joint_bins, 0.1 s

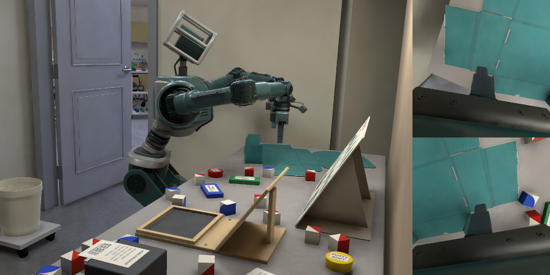R joints 106 36 -99 101 -77 89 -117, 454 -138 879, 0 0 -100, 1 -100 0, 0. L joints 112 49 -106 104 104 -88 53, 449 225 878, -1 0 -100, 1 -100 0, 0. Torso joints 245. Base. Camera 315 -1852 1218, -9 98 -19, 99 10 3

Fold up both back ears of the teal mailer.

125 123 128 109 126 129 114 0 123 121 129 108 127 128 115 0 128 128 128 128
